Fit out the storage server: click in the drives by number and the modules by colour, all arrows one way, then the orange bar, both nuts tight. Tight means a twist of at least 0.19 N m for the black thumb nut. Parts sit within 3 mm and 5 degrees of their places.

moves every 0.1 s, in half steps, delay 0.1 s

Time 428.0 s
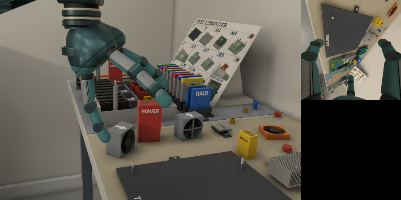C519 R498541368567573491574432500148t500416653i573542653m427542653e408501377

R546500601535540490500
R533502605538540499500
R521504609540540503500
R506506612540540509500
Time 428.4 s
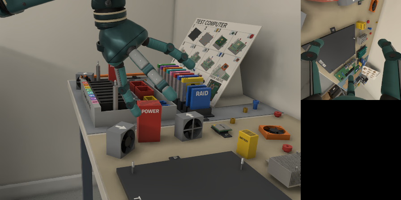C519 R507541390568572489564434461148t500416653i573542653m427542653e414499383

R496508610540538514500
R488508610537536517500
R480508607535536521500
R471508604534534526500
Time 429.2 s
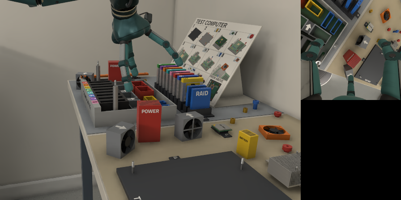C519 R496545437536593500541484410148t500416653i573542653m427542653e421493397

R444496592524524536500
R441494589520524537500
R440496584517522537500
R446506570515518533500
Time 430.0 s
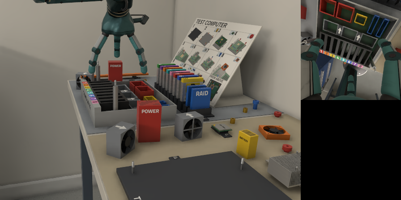C519 R476546467497598517514517402148t500416653i573542653m427542653e422489407

hold
hold
B506500503
B517500507
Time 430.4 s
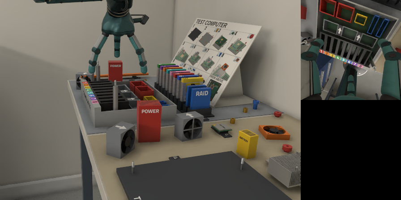C519 R476546467498598517514517402148t500416653i573542653m427542653e422489407

B530500512
B541501517
B550501521
B556501523
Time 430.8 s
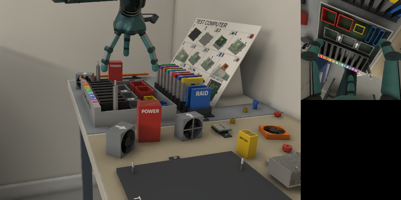C519 R486546473497598517518517403148t500416653i573542653m427542653e433489410

R501502501 B562501524
B564502526
R498500501 B564502527
B562502525
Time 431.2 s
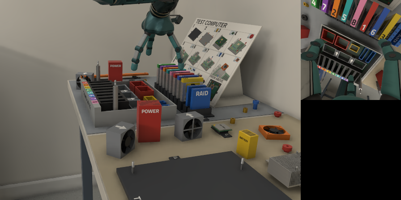C519 R506546484496598517525517405148t500416653i573542653m427542653e457489417

B558501522
B551501519
B542501517
R496496498 B532501513
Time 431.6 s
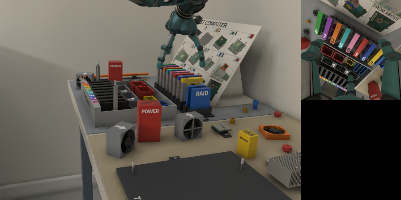C519 R523546496494598516531517407148t500416653i573542653m427542653e479489426

B520500507
hold
hold
hold
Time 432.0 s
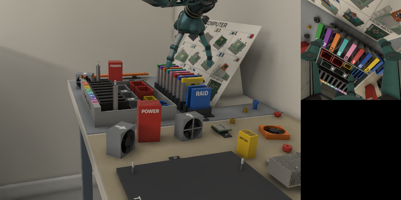C519 R528546499494599516533517407148t500416653i573542653m427542653e487489429

hold
hold
hold
hold
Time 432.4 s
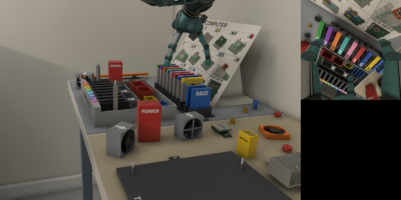C519 R527546499494599516533517407148t500416653i573542653m427542653e487489429

hold
hold
hold
Rt500491496i496497500m504497500
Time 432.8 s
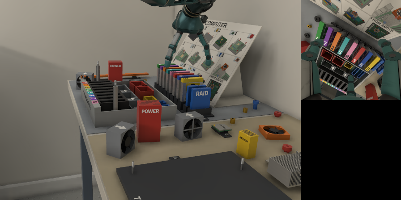C519 R527546499494599516533517407148t500416653i573542653m427542653e487489429

Rt500478488i491495502m509495502
Rt500470480i490494502m510494502
Ri490494501m510494501
Ri492495500m508495500
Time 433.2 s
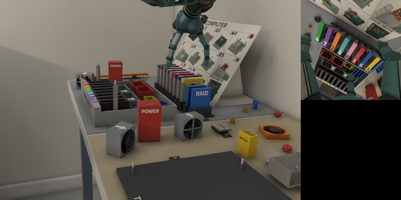C519 R527546499494599516533517407148t500390637i564537654m436537654e487489429

Ri492496499m508496499
Ri492496499m508496499
Rt500500499i493496498m507496498
hold
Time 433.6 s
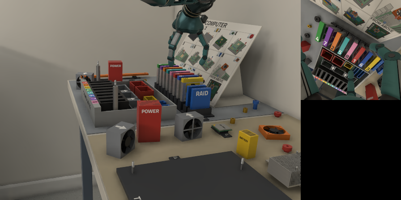C519 R527546499494598516533517407142t500384632i553531653m447531653e487489429

hold
hold
hold
R498520497
R497540495
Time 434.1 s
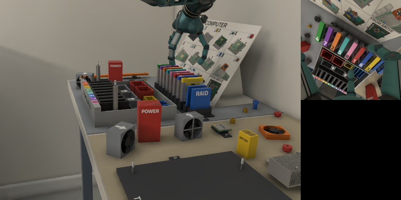C519 R527546499494598516533517407137t500384631i550529652m450529652e487489429

R497548495
R498544497
R499538498
R500528500
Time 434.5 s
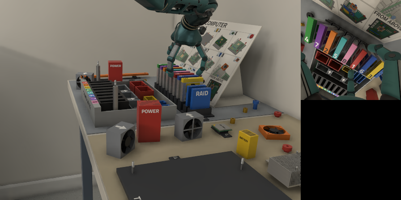C519 R526556498494599516533517407137t500384631i550529652m450529652e487488429

R500516500
hold
hold
hold
hold
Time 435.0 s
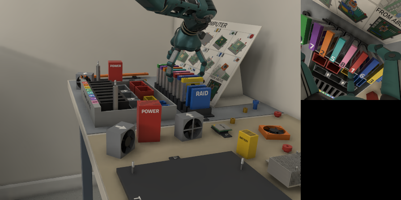C519 R527559498494599516533517407137t500384631i550529652m450529652e488488430

Ri482490500m518490500
hold
hold
Ri485491499m516491499
Ri481489498m519489498
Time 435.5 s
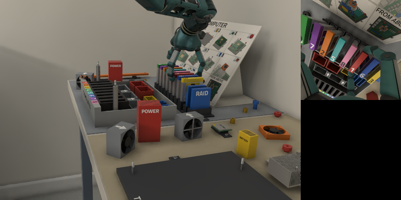C519 R526559498494599516533517407124t500384631i541524653m459524653e488488430

hold
hold
hold
hold
